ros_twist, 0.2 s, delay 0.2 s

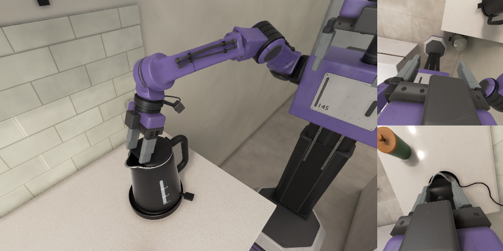R 719 -352 236, 37 -3 -93, -10 -100 -1, 56. L 420 -29 459, 0 0 -100, 0 -100 0, 94. Camera 908 2 634, -57 -52 -63, -68 74 0

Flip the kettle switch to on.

right_twist: {linear: {x: -0.001, y: -0.001, z: 0.000}, angular: {x: 0.00, y: 0.00, z: 0.00}}
right_gripper: {position: 0.056}
left_twist: {linear: {x: 0.000, y: -0.001, z: 0.000}, angular: {x: 0.00, y: 0.00, z: 0.00}}
left_gripper: {position: 0.094}
